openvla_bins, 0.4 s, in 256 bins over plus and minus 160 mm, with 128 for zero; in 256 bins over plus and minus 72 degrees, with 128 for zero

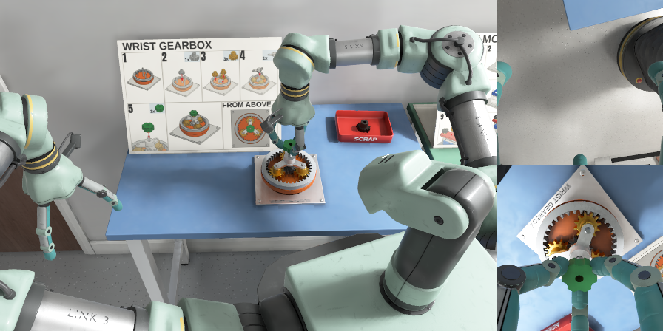R 99 -50 972, 2 69 73, -31 -69 66, 25, tips 0 -21 146, 17 10 146, -18 10 146. L -333 96 775, 2 68 73, 95 -24 20, 142, tips 0 82 147, 71 -41 147, -71 -41 147. Camera 803, -1 -68 -73

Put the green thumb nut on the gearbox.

128 134 133 128 128 128 18 128 128 128 128 128 128 128 128 128 128 128 128 128 128 128 255 128 128 128 128 128 128 128 128 128
